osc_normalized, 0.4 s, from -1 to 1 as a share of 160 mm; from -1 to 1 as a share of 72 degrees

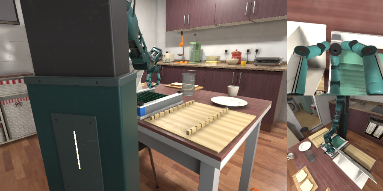R 672 3 89, 6 3 -100, -83 -55 -6, 29, tips 0 -22 154, 21 12 152, -20 11 154. Base. Camera -450 -238 322, 93 25 -26, 26 -97 -2

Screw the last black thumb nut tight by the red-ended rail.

[0.002, -0.003, -0.002, -0.016, -0.009, 0.281, 0.87, 0.000, 0.028, -0.004, -0.035, -0.026, -0.001, 0.052, -0.029, -0.007, 0.000, 0.000, 0.000]
